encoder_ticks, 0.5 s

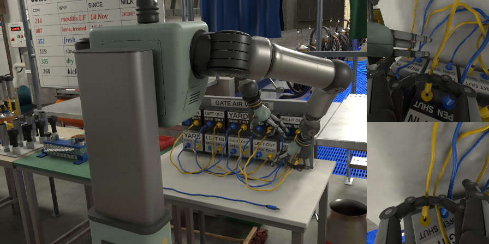R joints 72 43 -110 72 -30 6 27, 640 -259 35, 30 35 -89, -12 94 33, 0, tips 0 -10 128, 23 77 146, 0 5 130, -23 78 145. L joints 91 -11 -119 57 -46 5 77, 644 -153 162, 27 -25 -93, -1 97 -26, 0, tips 0 12 130, 23 -78 145, 0 -4 133, -23 -78 145. Torso joints 833. Base. Camera -842 -633 668, 83 49 -27, 50 -87 -6
2871,2542,796,2866,1710,2116,2355,0,0,-10,128,23,77,146,0,5,130,-23,78,145,3081,1926,691,2699,1524,2102,2929,0,0,12,130,23,-78,145,0,-4,133,-23,-78,145,833,0,0,2048

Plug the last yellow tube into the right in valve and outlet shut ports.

2873,2505,797,2801,1696,2155,2342,0,0,12,110,23,77,146,0,-28,98,-23,78,145,3070,1903,679,2627,1526,2139,2898,0,0,-12,109,23,-78,145,0,31,95,-23,-78,145,833,0,0,2048
